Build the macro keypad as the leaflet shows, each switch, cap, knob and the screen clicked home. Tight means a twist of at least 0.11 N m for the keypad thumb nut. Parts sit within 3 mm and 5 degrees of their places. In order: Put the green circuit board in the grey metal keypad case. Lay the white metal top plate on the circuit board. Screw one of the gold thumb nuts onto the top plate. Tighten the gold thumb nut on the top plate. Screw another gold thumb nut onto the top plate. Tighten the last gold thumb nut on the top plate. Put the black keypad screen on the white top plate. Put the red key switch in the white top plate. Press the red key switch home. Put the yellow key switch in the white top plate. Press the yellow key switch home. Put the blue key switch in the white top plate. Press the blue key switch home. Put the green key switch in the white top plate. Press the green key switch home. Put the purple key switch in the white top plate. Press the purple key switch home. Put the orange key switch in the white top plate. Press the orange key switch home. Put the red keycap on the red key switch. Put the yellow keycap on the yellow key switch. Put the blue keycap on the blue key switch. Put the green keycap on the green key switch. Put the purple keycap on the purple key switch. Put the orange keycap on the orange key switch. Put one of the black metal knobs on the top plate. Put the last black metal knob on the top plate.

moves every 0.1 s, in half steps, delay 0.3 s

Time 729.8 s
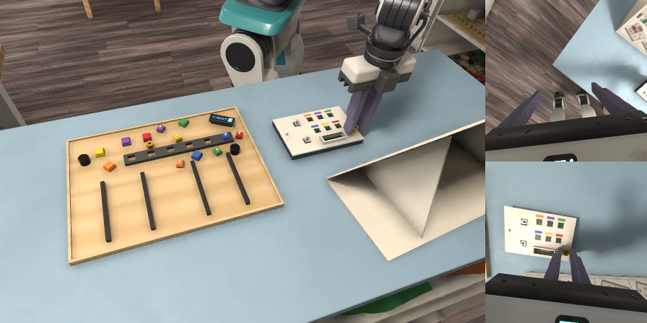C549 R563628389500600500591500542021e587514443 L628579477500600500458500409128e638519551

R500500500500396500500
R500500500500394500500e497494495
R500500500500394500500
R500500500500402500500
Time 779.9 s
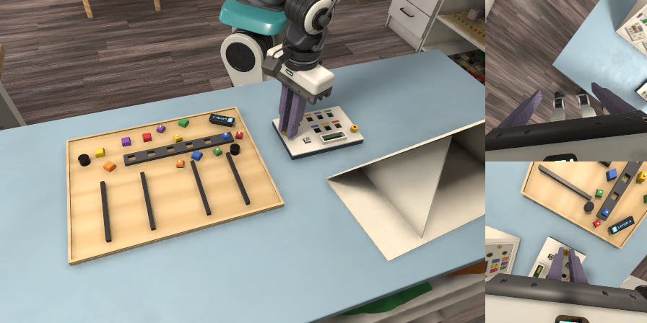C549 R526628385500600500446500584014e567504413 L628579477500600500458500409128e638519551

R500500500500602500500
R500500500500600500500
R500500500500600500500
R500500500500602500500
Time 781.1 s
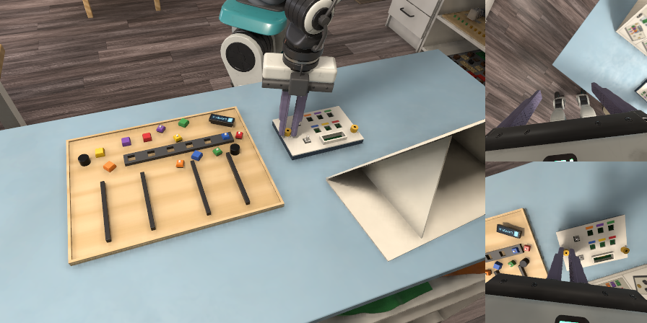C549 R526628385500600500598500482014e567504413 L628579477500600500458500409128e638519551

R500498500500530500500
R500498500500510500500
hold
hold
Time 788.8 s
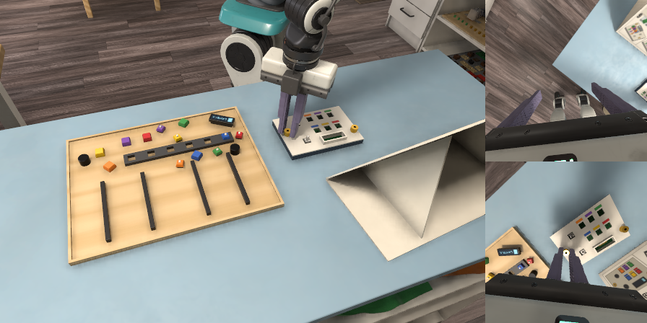C549 R526628385500600500590500456015e567504413 L628579477500600500458500409128e638519551

hold
hold
R500502498
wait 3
R500502500500510500500
R500502500500520500500
R500502500500518500500
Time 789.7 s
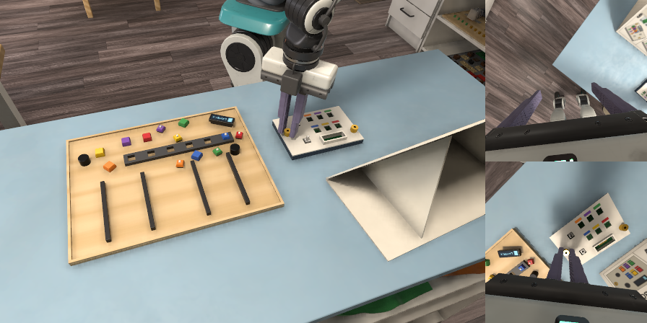C549 R526628385500600500589500454015e567504413 L628579477500600500458500409128e638519551

R500502500500512500500
hold
R500502500500502500500
hold
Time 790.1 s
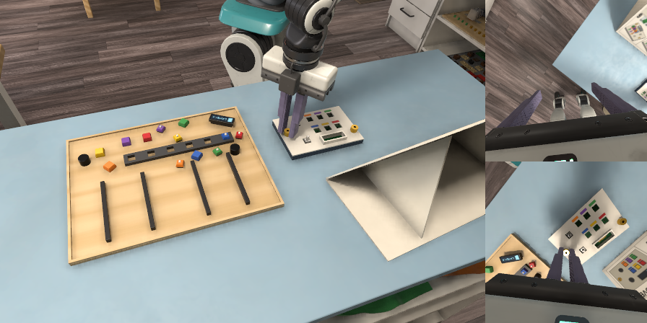C549 R526628385500600500584500445015e567504413 L628579477500600500458500409128e638519551

hold
R500502500500510500500
R500502500500520500500
R500502500500518500500
R500502500500512500500
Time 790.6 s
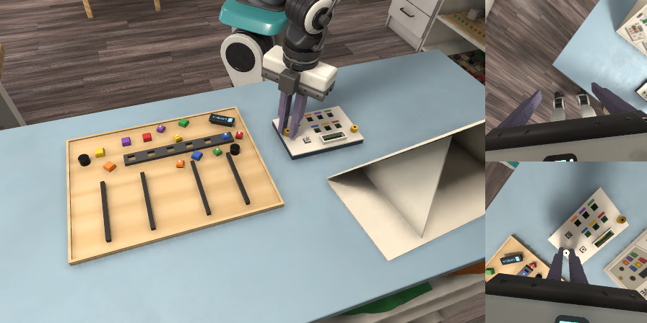C549 R526628385500600500582500443015e567504413 L628579477500600500458500409128e638519551

hold
hold
R500502500500512500500
R500502500500520500500
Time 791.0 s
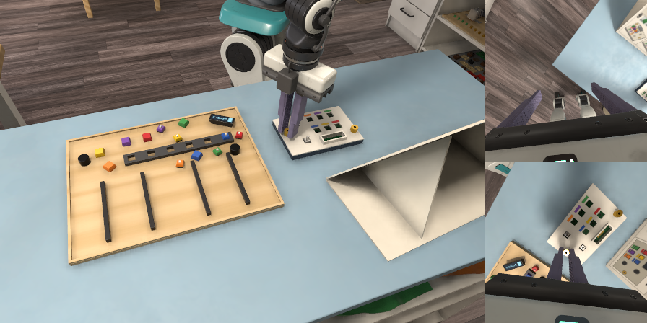C549 R526628385500600499575500434014e567504413 L628579477500600500458500409128e638519551

R500502500500518500500
R500500500502514500500
hold
R500500500500504500500
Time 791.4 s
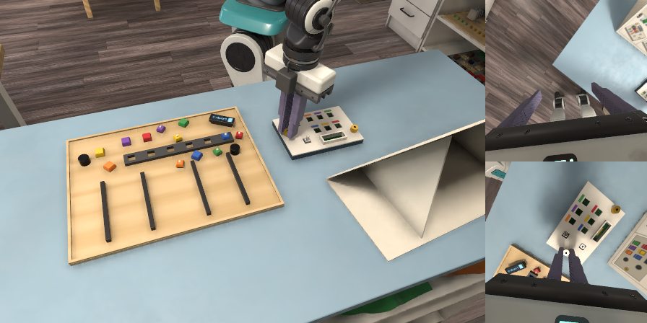C549 R526628385500600499570500428014e567504413 L628579477500600500458500409128e638519551

hold
hold
R500500500500502500510
R500500500500502500508
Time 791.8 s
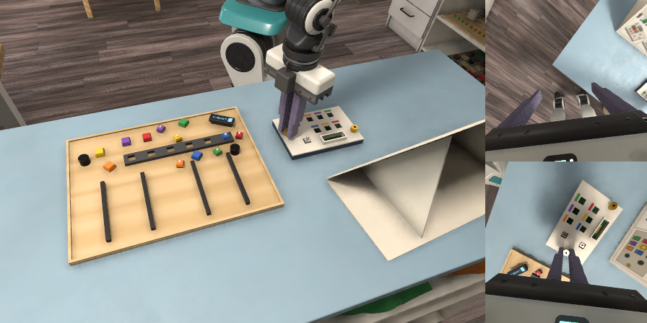C549 R526628385500600500566500425014e567505413 L628579477500600500458500409128e638519551

hold
hold
R498488500
R496466501
R488454503500488500508
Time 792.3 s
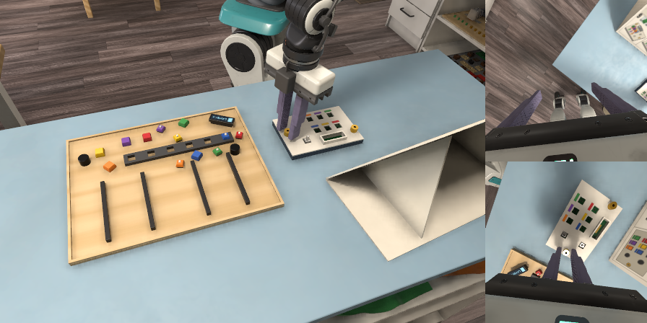C549 R526628385500600500565500424024e567505413 L628579477500600500458500409128e638519551

R479460507500466500500
R471472509500448500500
R467486509500436500500e473478488
R465494510500430500500
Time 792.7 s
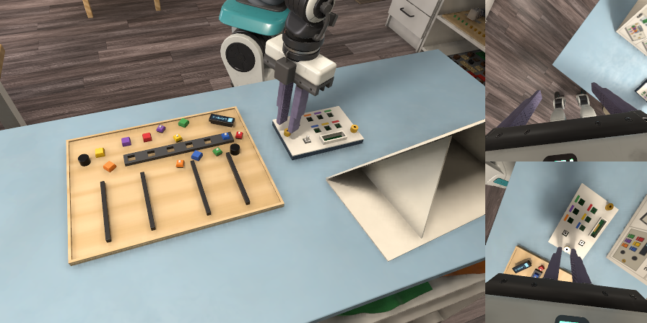C549 R525622386500600500568500426022e567500416 L628579477500600500458500409128e638519551

R462498513500428500500
R458502514500426500500
R459504511500426500500
R458502512500428502500
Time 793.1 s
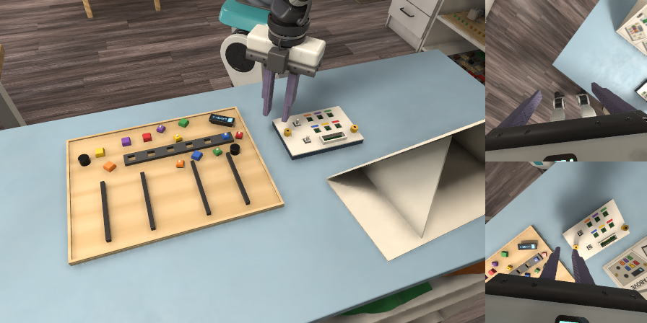C549 R518618388500600500593500464030e562496414 L628580477500600500458500409128e638520551

R459502511500428502500e466494477
R459504511500428500500
R460506513500426500500
R458506514500426500500
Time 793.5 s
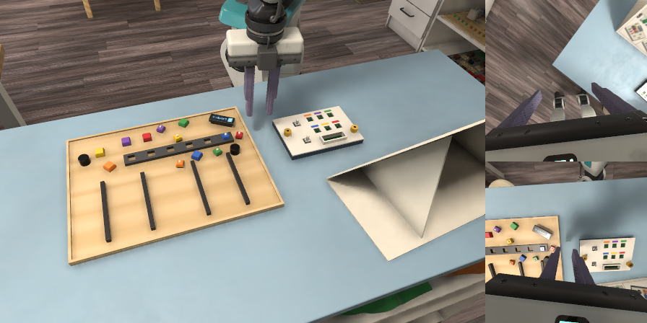C549 R509618390500600500598500518030e555495408 L628579477500600500458500409128e638519551

R459504511500428500500
R459506511498428502500
R461508511498428502500
R467512509500442500500e465508481
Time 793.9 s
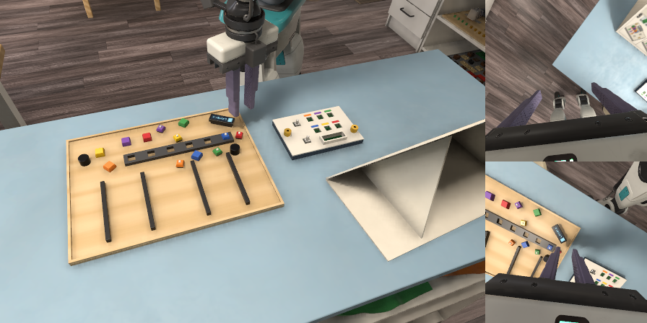C549 R500619393501600500574500568030e547495403 L628579477500600500458500409128e638519551

R479520507500462500500
R488518503500482500500
R496508501500494500500
R500502500
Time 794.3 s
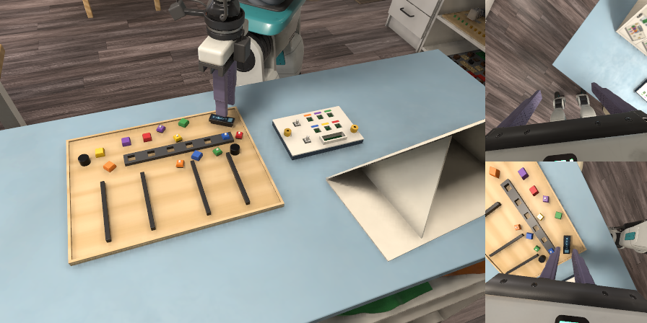C549 R491621396500600500532500595030e539496398 L628580477500600500458500409128e638519551

hold
hold
R500514502500502502500
R500526502
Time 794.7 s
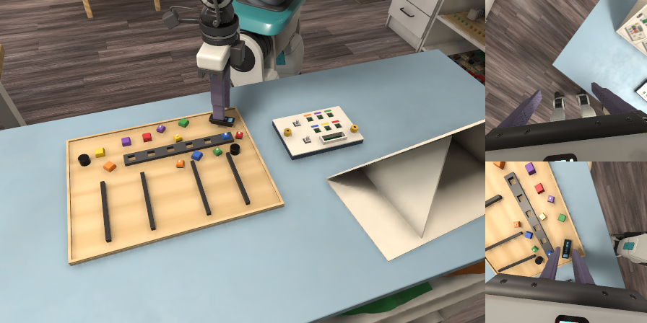C549 R490624396500600500524500597030e537498397 L628579477500600500458500409128e638519551

R500528502
R500524500
R500516500
R500508500
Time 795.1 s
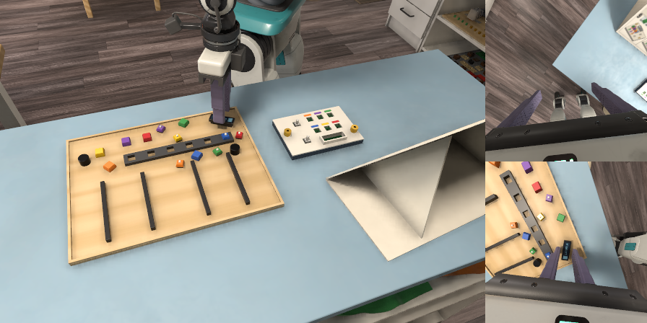C549 R490627396500600500524500597030e536500396 L628579477500600500458500409128e638519551

hold
hold
R500500500500500500470
hold
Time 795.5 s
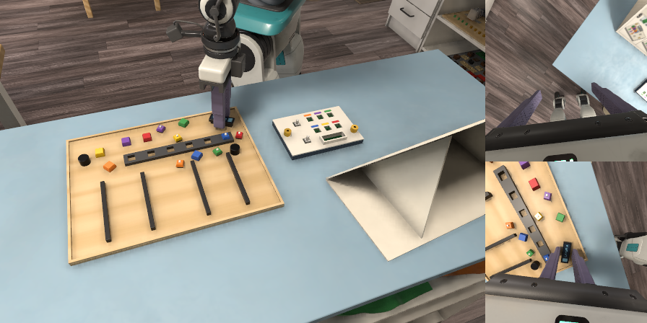C549 R490630396500600500524500597030e534502394 L628579477500600500458500409128e638519551

hold
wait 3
R502476500
R510452498
R533444493500492500500
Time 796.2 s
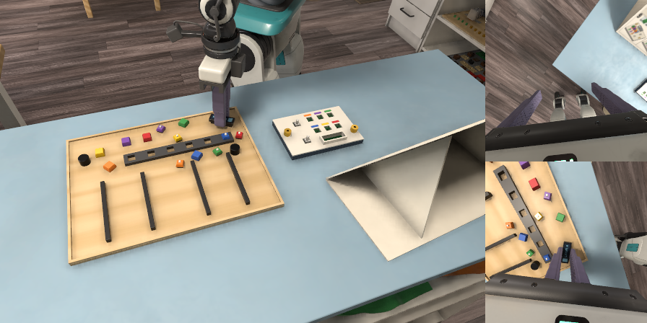C549 R490630396500600500524500597019e534502394 L628579477500600500458500409128e638519551

R561448488500482500500
R584464483500476500500
R598480480500474500500
R601488477502472500500
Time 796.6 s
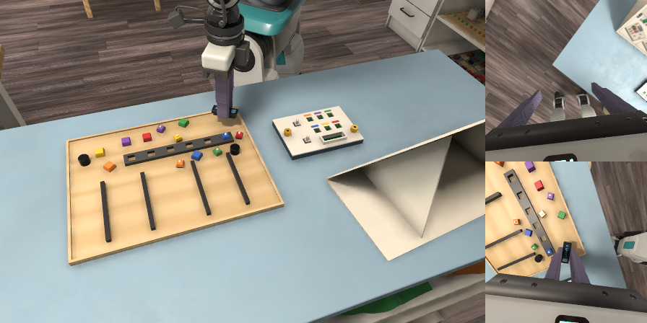C549 R493622395500600500522500598019e540496399 L628579477500600500458500409128e638519551

R605488476502472498500
R605492476500472498500
R603494477500472498500e547500553
R604496479500472498500e542504550
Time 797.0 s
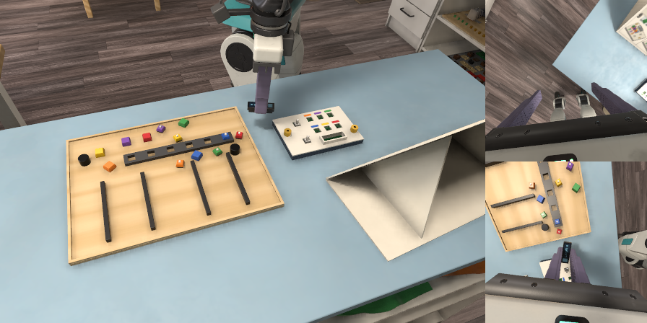C549 R514616391499600500503500600019e557491412 L628579477500600500458500409128e638519551

R602500479500472498500e539512545
R582516482500476498500e530522524
R559532487500484498500e519528504
R531540493500492498500e510526488
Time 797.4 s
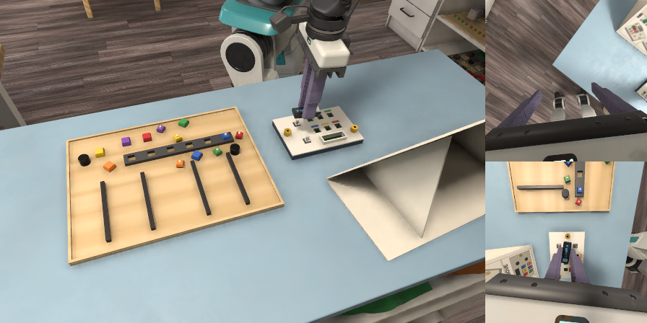C549 R537615386499600500481500598019e569491425 L628579477500600500458500409128e638519551

R512538497e502522481
R502522498500500500500e496510484
R500508498e499504494
R500500500
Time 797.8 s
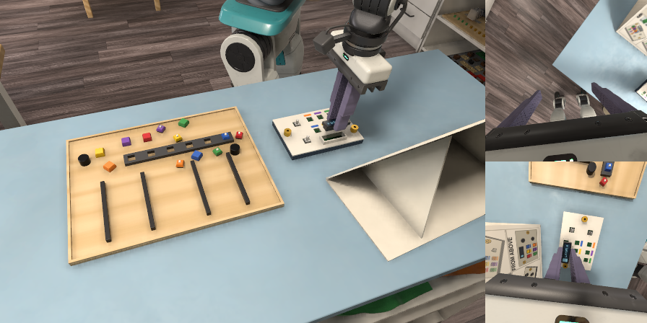C549 R550621383500600500468500595019e574497428 L628579477500600500458500409128e638519551

hold
hold
R500504498
R500508498
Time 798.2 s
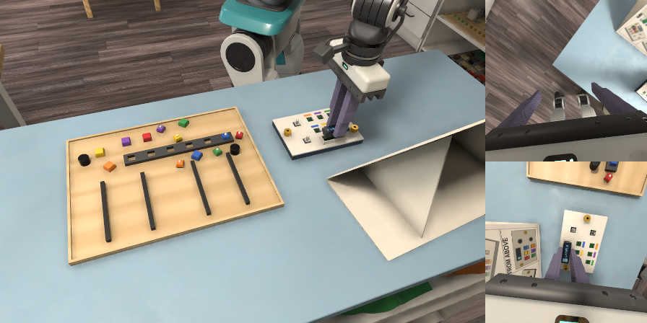C549 R550624383500600500468500595019e574499426 L628579477500600500458500409128e638519551

R500512500
R500512500
R500512500
R498512500
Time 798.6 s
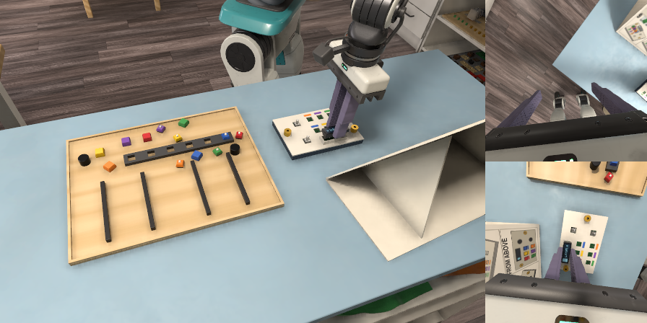C549 R550625383500600500468500595019e574499425 L628579477500600500458500409128e638519551

R500508500
hold
hold
R500508502
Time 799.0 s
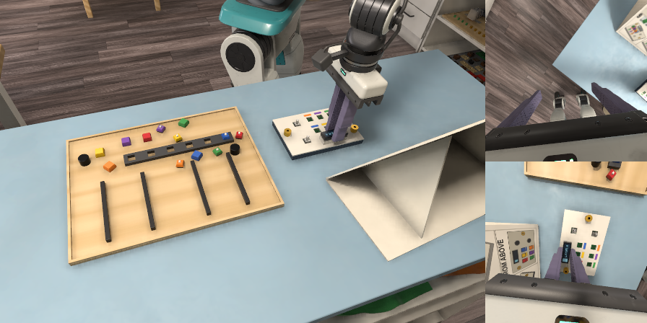C549 R550627383500600500468500595019e574501424 L628579477500600500458500409128e638519551

R500516500
R500522500
R500526500e510524498
hold
hold
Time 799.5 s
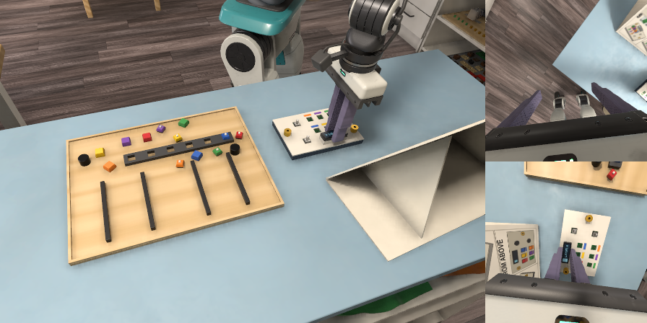C549 R550627383500600499468500595019e574501424 L628579477500600500458500409128e638519551

R498510502e507510505
R498496502e509504512
R500492502
hold
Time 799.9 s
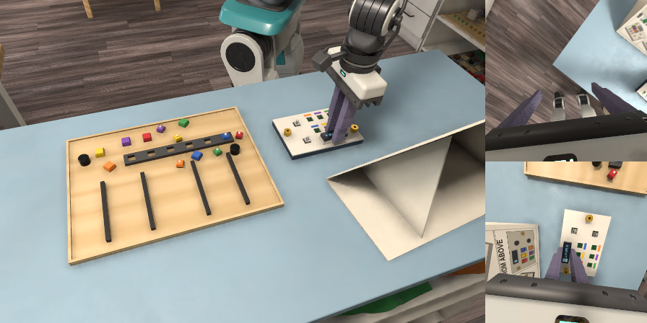C549 R551628383500600499468501595019e575503424 L628579477500600500458500409128e638519551

hold
R498494500
hold
hold
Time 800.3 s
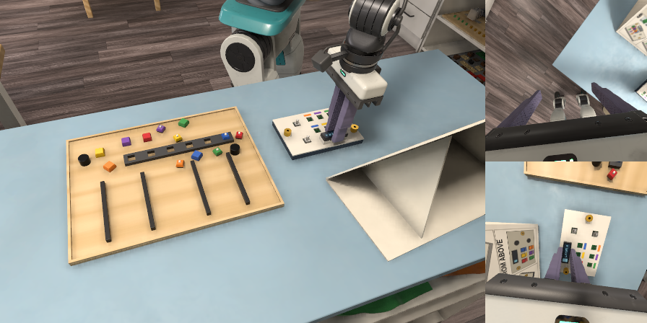C549 R551627383500600499468501595019e576503426 L628579477500600500458500409128e638519551

hold
R500496500500500500510
R500496502500500500507
hold
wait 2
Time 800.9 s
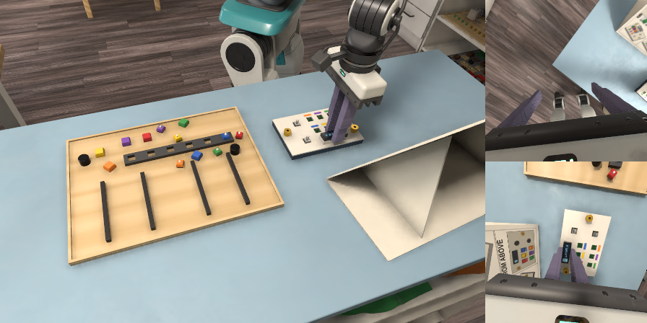C549 R550627383500600499469501595019e576503426 L628579477500600500458500409128e638519551

hold
R496488501
R492466500
R474456502502506500500
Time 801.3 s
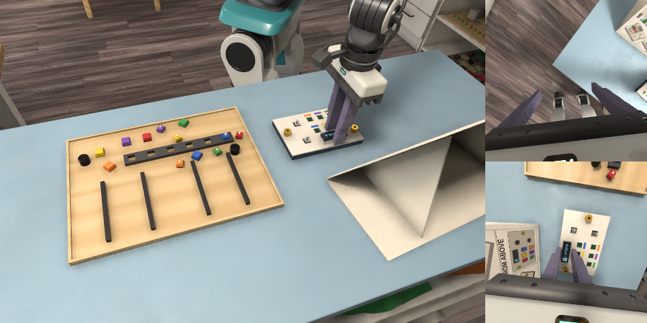C549 R551627383500600499469501595026e576503426 L628579477500600500458500409128e638519551

R441462503502520500500
R413478503500528500500
R398494504500532500500
R392502504500534500500
